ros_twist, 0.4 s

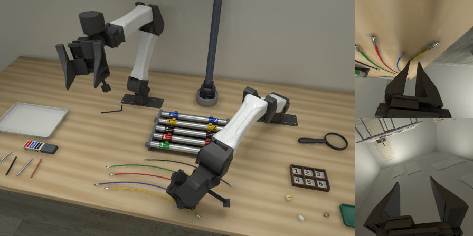R 411 -321 360, 98 19 9, -19 98 6, 75. L 534 -19 19, 3 -61 -79, 99 -7 8, 20. Camera 883 51 775, -68 -15 -71, -20 98 -1

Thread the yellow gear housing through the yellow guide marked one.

right_twist: {linear: {x: 0.000, y: 0.000, z: 0.001}, angular: {x: 0.00, y: 0.00, z: 0.00}}
right_gripper: {position: 0.075}
left_twist: {linear: {x: 0.001, y: 0.001, z: -0.012}, angular: {x: -0.06, y: 0.05, z: 0.01}}
left_gripper: {position: 0.020}
